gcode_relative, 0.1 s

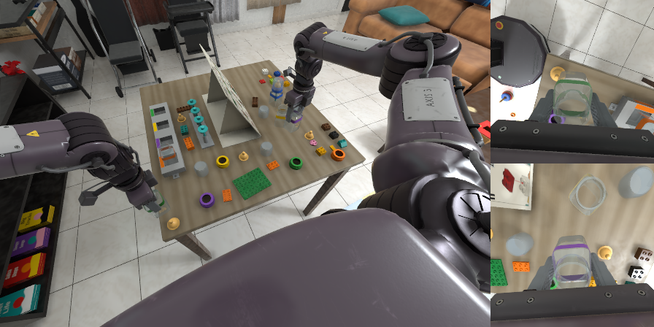R 544 -495 139, 0 0 -100, 15 -99 0, 53. L 443 104 140, 0 0 -100, 99 15 0, 53. Base. Head -28 55. Camera 120 -36 653, 50 -27 -83, -47 -88 0

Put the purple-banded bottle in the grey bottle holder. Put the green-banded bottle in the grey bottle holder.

T1 G91 G1 X-0.2 Y-0.1 Z0.8 A0.0 B0.0 C0.0 S48.3
T2 G91 G1 X0.1 Y0.4 Z1.2 A0.0 B0.0 C0.0 S48.3
